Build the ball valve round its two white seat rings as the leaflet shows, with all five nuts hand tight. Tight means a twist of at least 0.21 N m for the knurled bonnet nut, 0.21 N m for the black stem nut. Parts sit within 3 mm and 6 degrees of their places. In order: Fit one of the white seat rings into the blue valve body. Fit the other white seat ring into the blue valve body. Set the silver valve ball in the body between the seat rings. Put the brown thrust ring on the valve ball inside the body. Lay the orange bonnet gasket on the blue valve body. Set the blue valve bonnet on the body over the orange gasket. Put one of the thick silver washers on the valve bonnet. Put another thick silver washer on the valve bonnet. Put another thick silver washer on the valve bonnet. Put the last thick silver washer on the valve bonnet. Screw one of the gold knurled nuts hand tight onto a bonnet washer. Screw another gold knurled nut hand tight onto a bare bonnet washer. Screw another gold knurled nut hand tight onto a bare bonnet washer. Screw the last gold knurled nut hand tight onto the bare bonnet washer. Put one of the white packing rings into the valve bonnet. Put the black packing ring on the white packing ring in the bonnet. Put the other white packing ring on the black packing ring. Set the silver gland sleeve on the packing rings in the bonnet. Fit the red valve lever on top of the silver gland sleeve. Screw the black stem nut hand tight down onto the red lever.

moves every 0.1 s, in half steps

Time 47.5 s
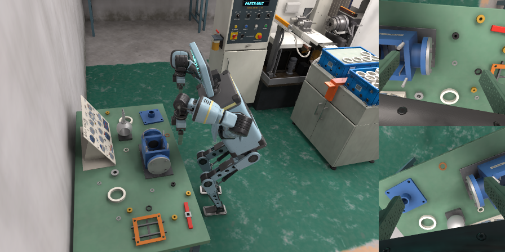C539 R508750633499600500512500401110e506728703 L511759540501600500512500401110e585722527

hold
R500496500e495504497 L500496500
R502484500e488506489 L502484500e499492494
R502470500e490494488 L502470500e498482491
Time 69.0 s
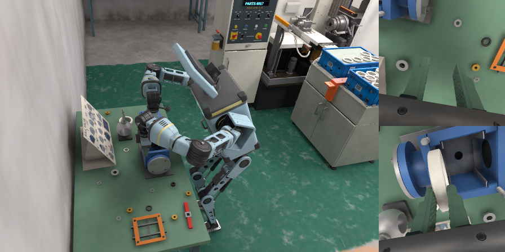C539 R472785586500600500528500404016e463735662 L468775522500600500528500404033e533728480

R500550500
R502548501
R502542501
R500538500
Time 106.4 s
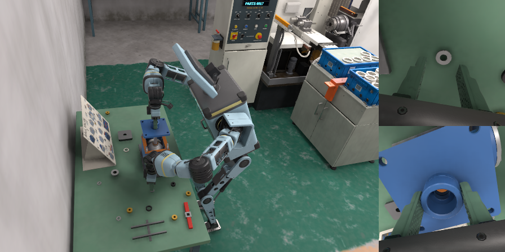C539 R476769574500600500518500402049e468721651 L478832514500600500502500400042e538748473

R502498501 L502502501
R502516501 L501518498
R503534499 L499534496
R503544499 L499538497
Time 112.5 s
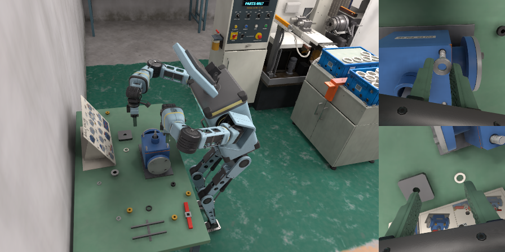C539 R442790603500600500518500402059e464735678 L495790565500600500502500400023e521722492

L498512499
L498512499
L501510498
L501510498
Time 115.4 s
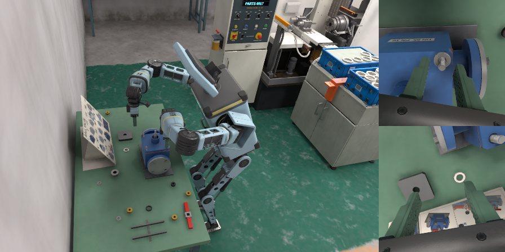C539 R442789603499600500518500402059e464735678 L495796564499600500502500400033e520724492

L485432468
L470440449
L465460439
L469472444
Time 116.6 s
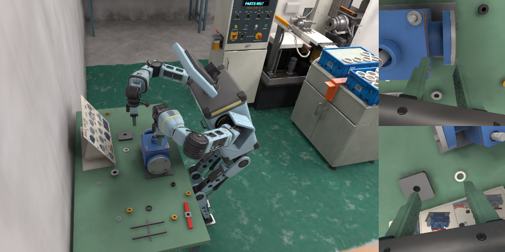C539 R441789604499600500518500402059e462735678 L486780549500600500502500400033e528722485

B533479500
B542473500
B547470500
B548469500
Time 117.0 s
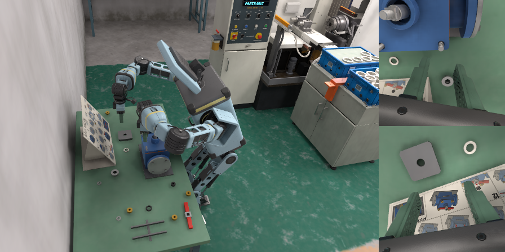C539 R418790610500600500518500402059e442735684 L462781556500600500502500400033e509722491

B545471500
B539475500
B529481500
B518488500
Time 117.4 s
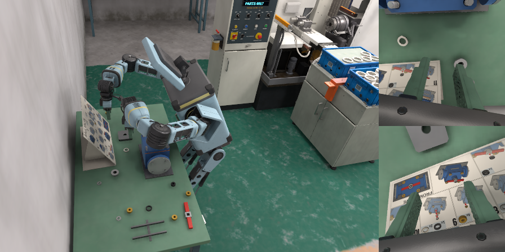C539 R399790616500600500518500402059e422735690 L443781562500600500502500400033e488722497

hold
hold
hold
hold
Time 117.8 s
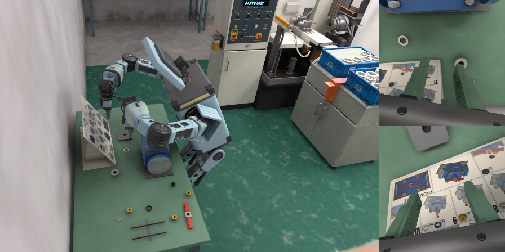C539 R400789616500600500518500402059e421735690 L444781561500600500502500400033e487722497

hold
hold
hold
R499496502500502500482 L501498498500502500508
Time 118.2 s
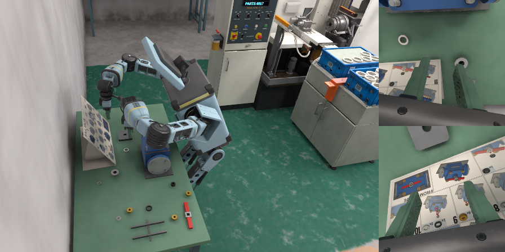C539 R399790616500600500518500402059e421735690 L444781562500600500502500400035e487722497

R494482513497516501500 L492492493500510500500
R485472529493534502500 L482490484500518500500
R468484561491554503500 L470512474500526500500
R454502593487570502500 L459540464500534500500
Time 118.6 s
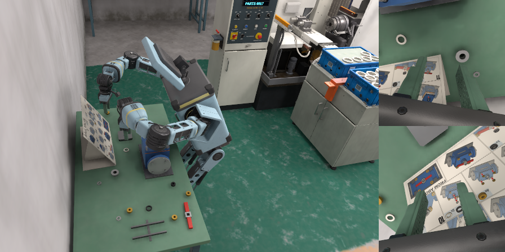C539 R395786623497600496493496400041e422734698 L440781558500600500489500401041e487724496

R445512609485578502500 L456554461500536500500
R443514610484580499500e536516593 L456554461499536502500
R437514608482580497500e538514581 L456552459497536501500e492530498
R430514602482580497500e534518565 L456554459498536499500e489526503
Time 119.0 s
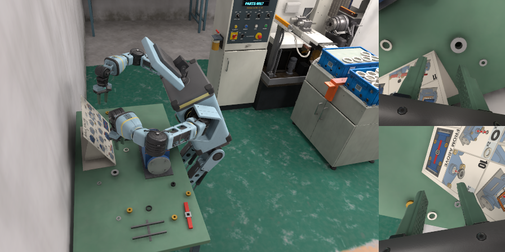C539 R380789650492598484431483429041e430738719 L428794548500600500459500409041e485732495

R417518589481580494500e520520538 L454554460499536502500
R402524572480578492500e503522509 L456554461499536502500
R389530541478578491500e482520476 L456554459500536500500
R384538510478578491500 L454552458500536500500
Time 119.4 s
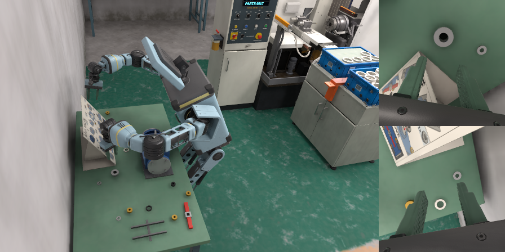C539 R358794663487596474403482485041e431742721 L419806539501600500435501424041e482739496

R402566492477576486500 L456554461499534502500
R426596487475574486500 L456554461499536502500
R457612491477570486500 L456552461497536501500
R482614492479558487500 L456550461499536502500
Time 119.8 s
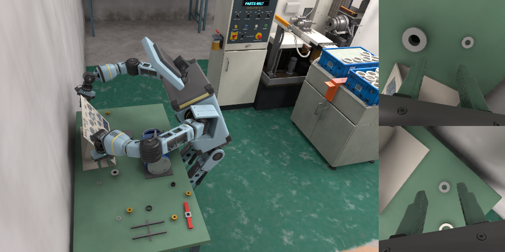C539 R344815661482592466408497540041e425753710 L409818531500600500417500444041e478747498

R495598494487532494500 L456552461499536502500
R501574496496510499500 L456552461499536502500
R501538496 L459548464497534501500e476526530
R501512498 L464542468497528501500e476524530
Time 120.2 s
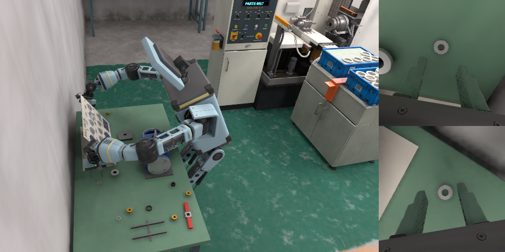C539 R344829661480591465413500549041e425761708 L399829523500600500405500468041e473754504

L479524481499516502500e486516519
L495510494500506500500
L498498499
hold
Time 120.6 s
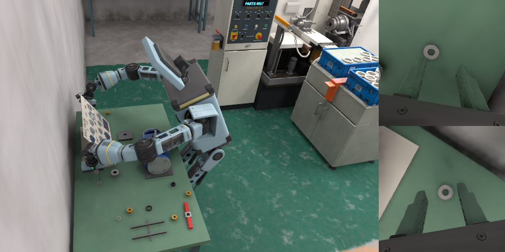C539 R344829661480591465413500548041e425761708 L398831521500600500404500472041e471756507

R500504500
R498520499 L500492500500510500500
R496538499 L504484501500520500500
R496540499 L510490501500528500500
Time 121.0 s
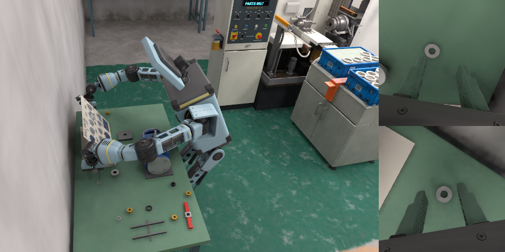C539 R343834661481591464412500548041e425764706 L398829521500600500402500482041e472755506

R498534499 L516502501500532500500
R499520502 L518516502500536500500
R502508501500500500460 L516524501500536500500
L513530500500536500500
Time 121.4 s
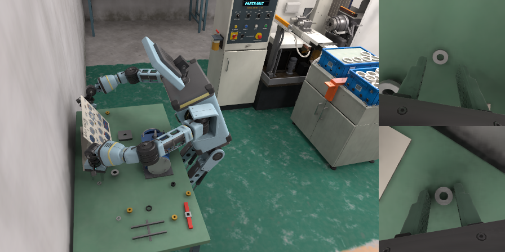C539 R344838661481591464412500548026e425767704 L402833521500600500400500510041e474757503

L506532500500532500500
L500534500500522500500e496512505
L499536502500510500500
L500522500500504500500
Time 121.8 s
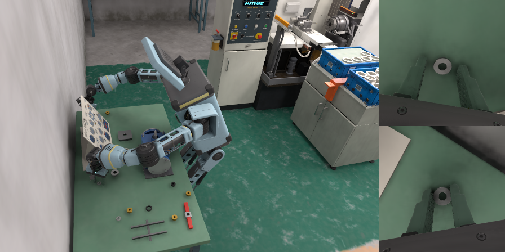C539 R343838661480591464412500548023e425767705 L403841521500600500403500524041e474760504

L500508500
hold
hold
L500500500499500502460
L500500500499500502460
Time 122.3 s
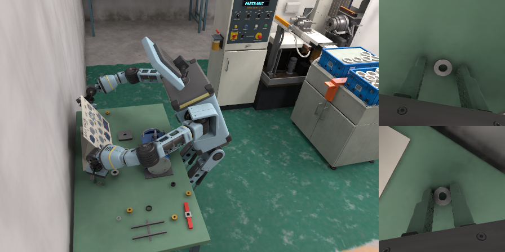C539 R343838661480591464413500548023e425767705 L403841521500600500403500524039e474760504

L498500499500500500461
hold
hold
hold
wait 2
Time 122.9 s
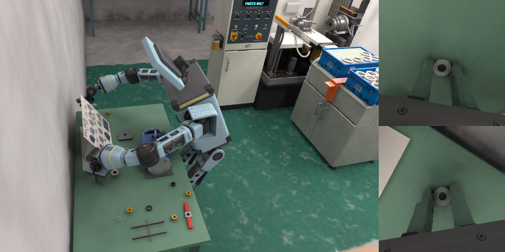C539 R343838661480591464413500548023e425767705 L403841521500600500403500524023e474760504

L502476501
L507450504
L528436517
L552438529e533454462
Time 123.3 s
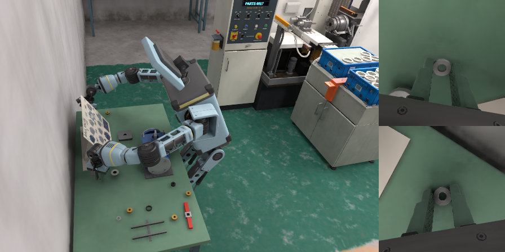C539 R343838661480591464412500548023e425766705 L405832523499600500403499524023e477755500

L566442537
L573446542
L577450543
L575448542
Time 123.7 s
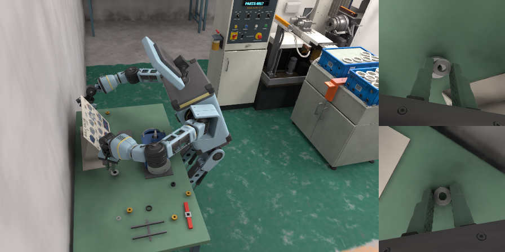C539 R343838661480591464413500548023e425766704 L419820530499600499403499524023e486747492

L575448542e529468480
L575448542e531466480
L577448543e528474484
L577448543e524472489
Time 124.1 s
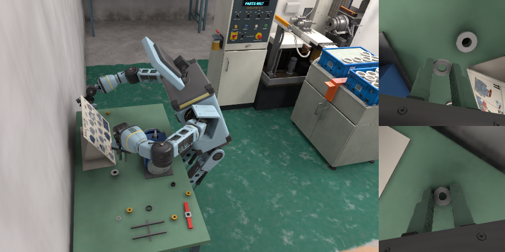C539 R343838661480591464413500548023e425767705 L435809539499600499403499524023e493741487

L575448542
L572446544
L577450543501498496500
L575448542
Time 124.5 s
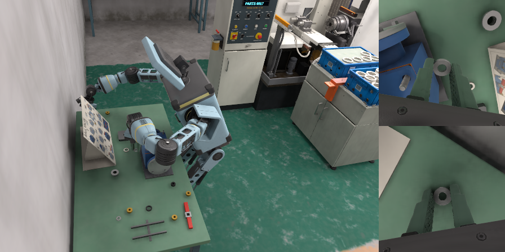C539 R343838661480591464413500548023e425766704 L454796549499600499403499524023e498735485

L567452540e509468505
L557460532e505470506
L532478518e503482503
L510494507
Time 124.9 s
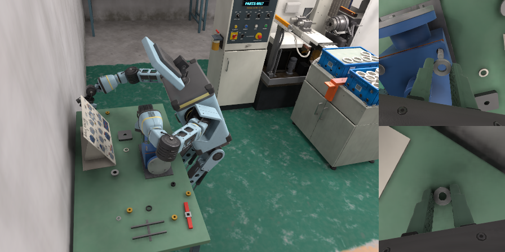C539 R343838661480591464412500548023e424767705 L466787556499600499403500523023e499729486

hold
hold
hold
L498504499
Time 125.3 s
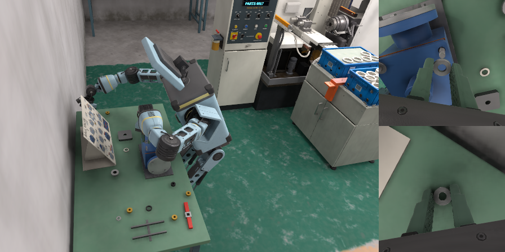C539 R343838661480591464412500548023e424767705 L466787556500600500403500524023e499729486

L498510499
L499512497
L499512497
L501510498
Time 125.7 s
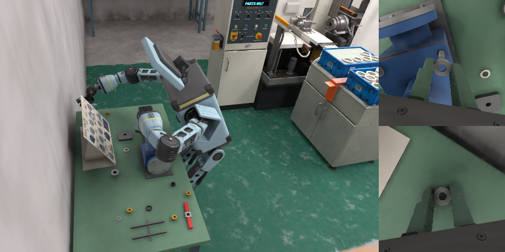C539 R343838661480591464412500548023e424767705 L466790556500600500403500524023e499730486

L500510500
L498512499
L498512499
L500512500
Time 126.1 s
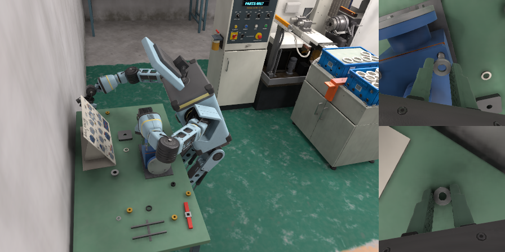C539 R343838661480591464412500548023e424767705 L466792556500600500403500524023e498732486

L500510500
L500510500
L500512500
L500512500
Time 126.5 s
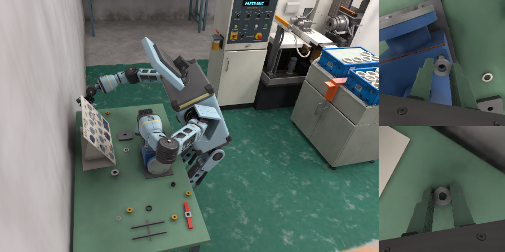C539 R343838661480591464412500548023e424767705 L466795556500600500403500524023e498733486

L500512500
L500512500
L500510500
L498510499
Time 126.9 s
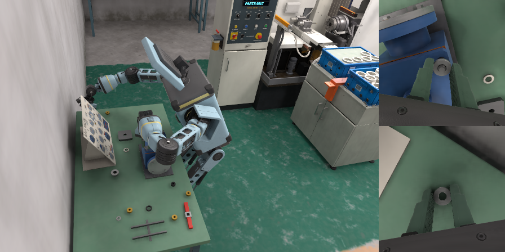C539 R343838661480591464412500548023e424767705 L466797556500600500403500524023e498734485

L498512499
L500512500
L500512500
L498512499
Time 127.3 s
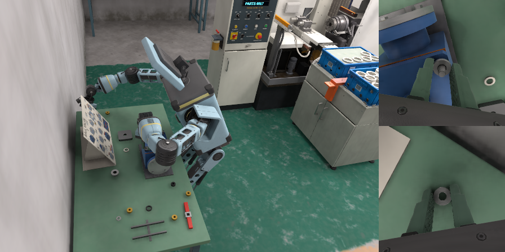C539 R343838661480591464412500548023e424767705 L466800556500600500403500524023e497736485

L498510499
L500510500
L500510500
hold
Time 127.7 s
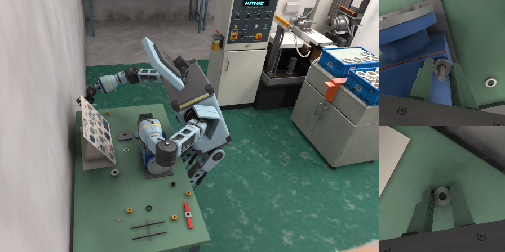C539 R343838661480591464412500548023e424767705 L466802556500600500403500523023e497737485

hold
R498470499 L498502499500500500510
R498434499500498500500e499458516 L498496499
R502404501502492501500 L500472500
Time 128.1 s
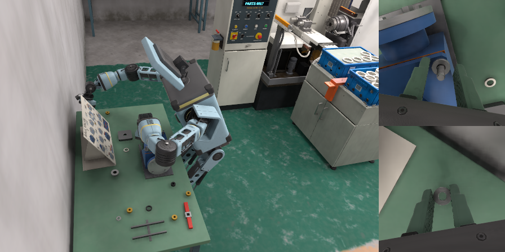C539 R343828661480591465412499547023e424762707 L465801556500600500403500523033e497737485

R509396499503486499500 L499448496
R524398497504482499500 L493452470e531478487
R544404495504478499500 L483472442500500500508e550492476
R567420494505476497500 L476504421
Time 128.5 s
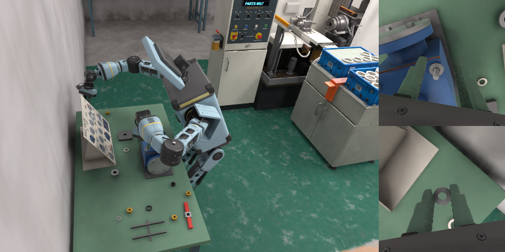C539 R349808661485592465407498536023e426750713 L463792549500600500403500523041e504733483

R588442492503476497500 L474534408
R602462490503476497500 L473546406
R608476490503476497500 L471546405
R610484489503476497500 L471546405
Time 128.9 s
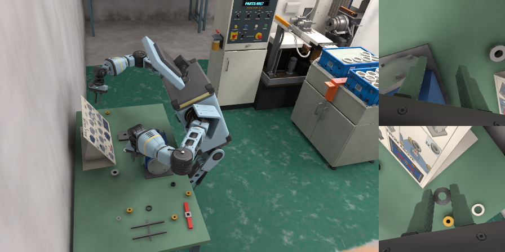C539 R373798659492594467401498516023e434746727 L457802526500600500403500523041e515741477

R610486489501476496500 L471546405
R610488482501476496500 L471546405
R610490476501476496500e525492529 L471546405e518512495
R607488466501476498500e517490518 L472546403e509508497
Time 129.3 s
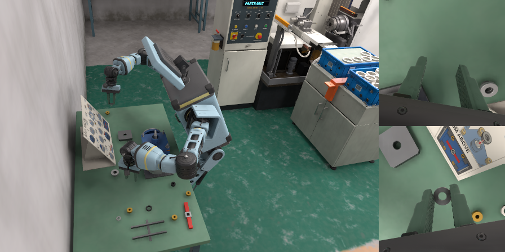C539 R397796654499595467400499498023e441744735 L450813505501600500403501524041e521745476

R604488461501476498500e511494512 L472544403
R602488455499476496500e500494500 L471546405
R602488450499476496500e491490489 L469546406
R598488447499476496500 L471546405
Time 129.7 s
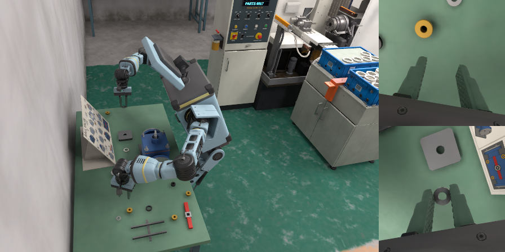C539 R420793645506595468402500480023e442743736 L444823484501600501403501524041e519748476

R596486442499476497500 L469542404
R596490440499476497500 L471544411
R594488439497476497500 L473536425
R591488438497476497500e462478442 L484520457
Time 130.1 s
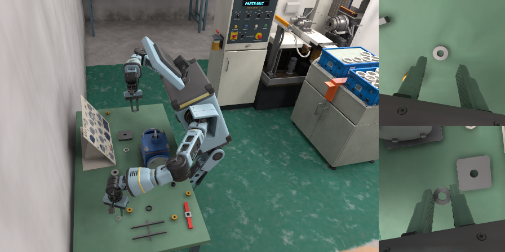C539 R440790631513594469407500463023e435740727 L439831466501600501403501523041e512752478

R589488436497476497500 L493506487
R588488433497476497500
R587488431497476497500
R587488431497478497500 L497500501499502502500
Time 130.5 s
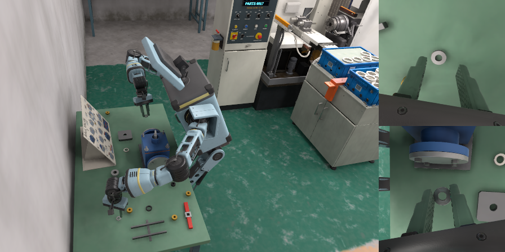C539 R460788617520594471416501446023e425736709 L439831465500600500403500524041e512753478

R585488430495478496500e472476395
R583488430494476498500
R581488429494478498500
R575490433495480496500
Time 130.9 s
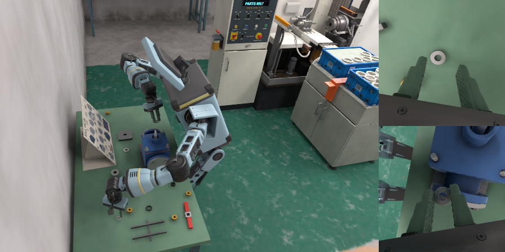C539 R478785601526592472426501433023e421731684 L439831465500600500403500524041e512753478

R564492444495482496500
R537494468496490499500
hold
R500500500498500499500
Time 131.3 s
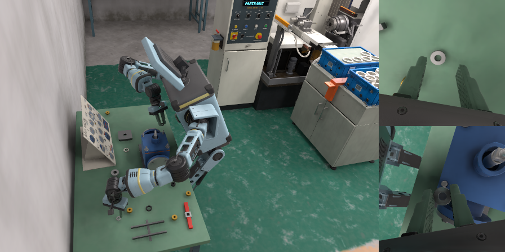C539 R485784595529591472430500428023e421730671 L439831465500600500403500524041e512753478

hold
R500502500
R504514493
R511526487
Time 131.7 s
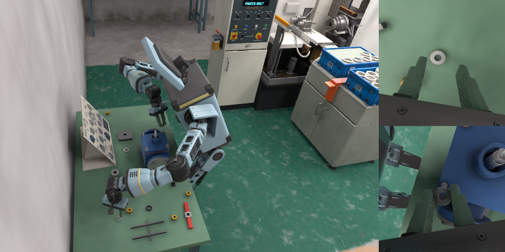C539 R486787594529591472431500428023e421731670 L439831465500600500403500524041e512753478

R511528485e501506475
R508524488e502504482
R504514493
R503506499
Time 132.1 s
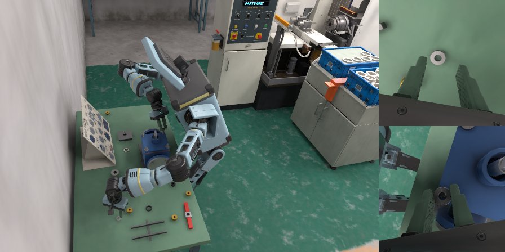C539 R487791592529591472430500428023e421733666 L439832465500600500403500524041e512753478

hold
L500500500
hold
R500504500
R500508500
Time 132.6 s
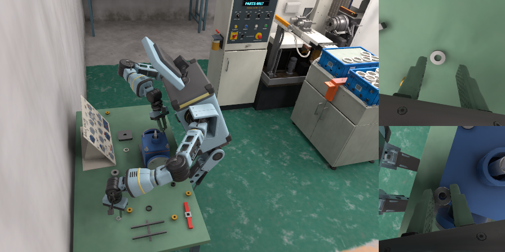C539 R487791592529591472430500428023e421733666 L439832465500600500403500524041e512753478

R500512500
R500512500
R500510500
R500510500
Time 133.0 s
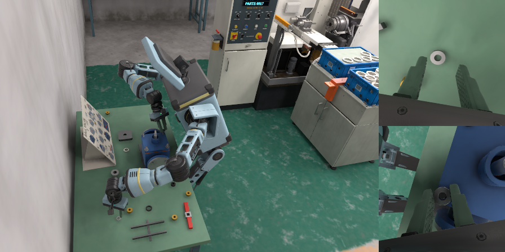C539 R487794592529591472430500428023e421734665 L439832465500600500403500524041e512753478

R500512500
R500512500
R500510500
R500510500
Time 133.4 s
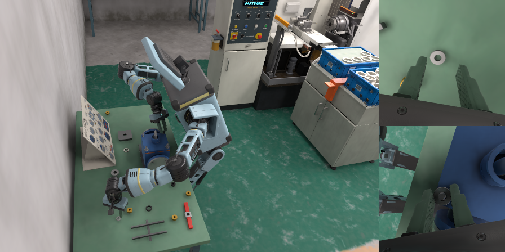C539 R487796592529591472431500428023e421736665 L439832465500600500403500524041e512753478

R500512500
R500512500
R500510500
R500510500
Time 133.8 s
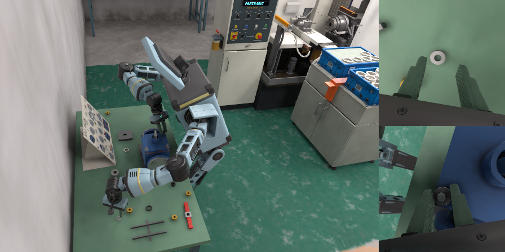C539 R487799592529591472430500428023e420737664 L439832465500600500403500524041e512753478

R500510500
hold
hold
R500480500
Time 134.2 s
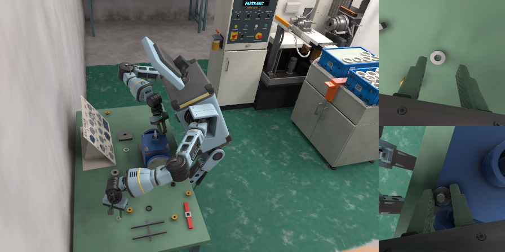C539 R487799592529591472430500428023e420738664 L439832465500600500403500524041e512753478

R499458502
R497448503e505464512
R493450508
R489454513
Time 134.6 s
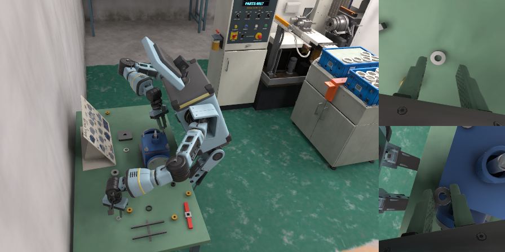C539 R487788593529591471430500428023e421732667 L439832465500600500403500524041e512753478

R488462517
R493478510
hold
hold
